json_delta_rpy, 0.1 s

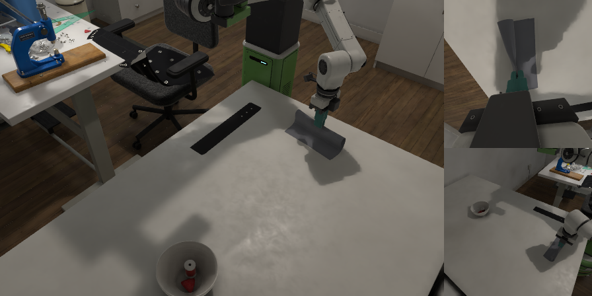R 158 381 873, 0 0 -100, 99 -11 0, 2. Camera 1110 760 1690, -55 -47 -70, -65 76 0

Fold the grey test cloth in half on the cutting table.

{"arm": {"position": {"x": -12.4, "y": 1.0, "z": -12.3}, "grip": 0.00}}
